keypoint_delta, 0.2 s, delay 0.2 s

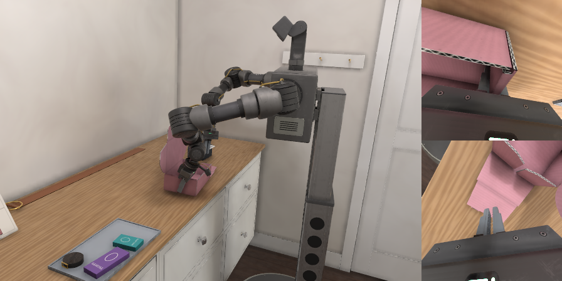R -2 600 1823, -8 99 -11, -86 -12 -49, 7. L -112 676 1481, -35 93 10, -27 0 -96, 9. Base. Camera 708, 1 28 96, 100 -4 0

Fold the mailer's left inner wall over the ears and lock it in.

R512515553498501498502497479 L501468501502500509497500491 B500500500
